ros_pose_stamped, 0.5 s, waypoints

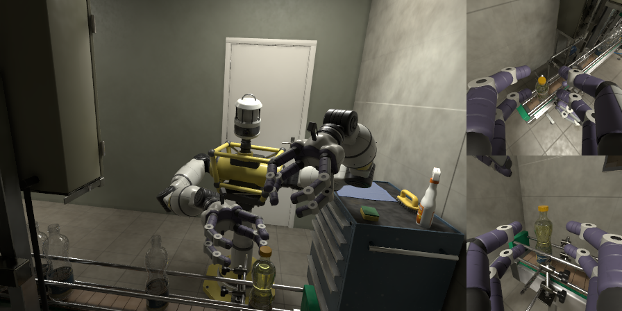R 1017 308 185, 69 72 -2, 72 -69 0, 96, tips 30 -61 235, 29 61 234, -29 61 234, -29 -60 235. L 1010 410 364, 75 -34 -57, -42 -91 -1, 59, tips 29 43 234, 29 -42 235, -29 -43 235, -29 43 235. Camera 1649 486 632, -91 -33 -25, -36 93 6
right_pose: {position: {x: 1.0173, y: 0.3078, z: 0.1849}, orientation: {x: -0.657, y: -0.282, z: -0.643, w: 0.274}}
right_gripper: {position: 0.0956}
right_thumb: {thumb_x: 0.0296, thumb_y: -0.0606, thumb_z: 0.2348}
right_index: {index_x: 0.0295, index_y: 0.0606, index_z: 0.2344}
right_middle: {middle_x: -0.0295, middle_y: 0.0608, middle_z: 0.2341}
right_ring: {ring_x: -0.0295, ring_y: -0.0601, ring_z: 0.2345}
left_pose: {position: {x: 1.0097, y: 0.4105, z: 0.3641}, orientation: {x: 0.864, y: -0.193, z: 0.454, w: 0.098}}
left_gripper: {position: 0.0594}
left_thumb: {thumb_x: 0.0295, thumb_y: 0.0427, thumb_z: 0.2344}
left_index: {index_x: 0.0295, index_y: -0.0424, index_z: 0.2345}
left_middle: {middle_x: -0.0295, middle_y: -0.0429, middle_z: 0.2348}
left_ring: {ring_x: -0.0295, ring_y: 0.0426, ring_z: 0.2347}

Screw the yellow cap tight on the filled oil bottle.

right_pose: {position: {x: 0.9658, y: 0.2546, z: 0.2000}, orientation: {x: -0.655, y: -0.284, z: -0.642, w: 0.281}}
right_gripper: {position: 0.0957}
right_thumb: {thumb_x: 0.0296, thumb_y: -0.0608, thumb_z: 0.2340}
right_index: {index_x: 0.0295, index_y: 0.0616, index_z: 0.2342}
right_middle: {middle_x: -0.0295, middle_y: 0.0607, middle_z: 0.2342}
right_ring: {ring_x: -0.0295, ring_y: -0.0606, ring_z: 0.2349}
left_pose: {position: {x: 0.9738, y: 0.4231, z: 0.3861}, orientation: {x: 0.869, y: -0.176, z: 0.453, w: 0.093}}
left_gripper: {position: 0.0593}
left_thumb: {thumb_x: 0.0295, thumb_y: 0.0428, thumb_z: 0.2344}
left_index: {index_x: 0.0295, index_y: -0.0425, index_z: 0.2345}
left_middle: {middle_x: -0.0295, middle_y: -0.0432, middle_z: 0.2347}
left_ring: {ring_x: -0.0295, ring_y: 0.0424, ring_z: 0.2349}
